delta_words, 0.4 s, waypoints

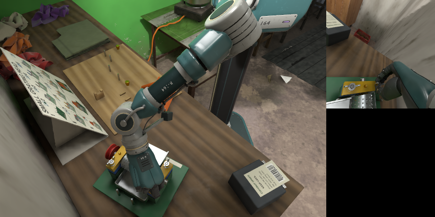R -40 635 247, -3 100 -4, 46 -2 -89, 7, tips 14 34 124, 23 55 126, 6 58 125, -10 43 56, -22 42 51. Base. Camera 1556, -1 77 64, 100 2 0

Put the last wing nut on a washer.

R left 1 down 1 near 1 cw 24 tipleft 1 close 7t501509497i499496498m499495498r500500500l500500500 B500500500
